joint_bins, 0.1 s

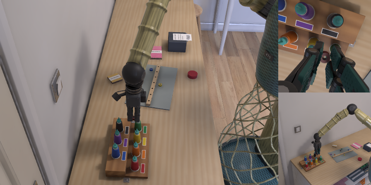R joints 121 5 32 87 -43 -48 67, 810 0 146, 0 -1 -100, -36 -93 1, 16. Torso joints 693. Base. Camera 1066 863 1080, -23 -71 -67, -95 31 0

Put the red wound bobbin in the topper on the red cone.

126 122 131 119 131 123 128 29 127 128 128 128
